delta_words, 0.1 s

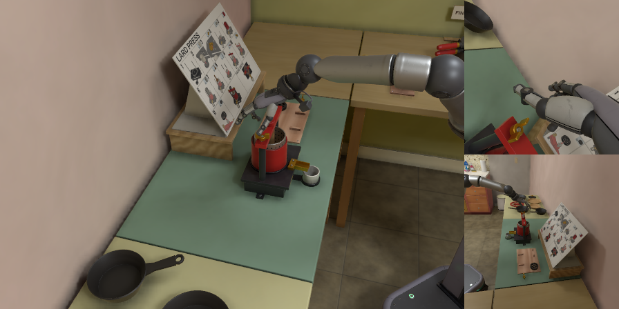R 50 701 940, -9 100 1, -99 -9 13, 46, tips 61 48 89, 22 108 93, 5 105 103, -10 53 96. Base. Camera 943, -3 65 76, 100 5 0

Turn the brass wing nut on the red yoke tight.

R right 0 close 23t486539473i500510490m499522484r495564489 B500500500
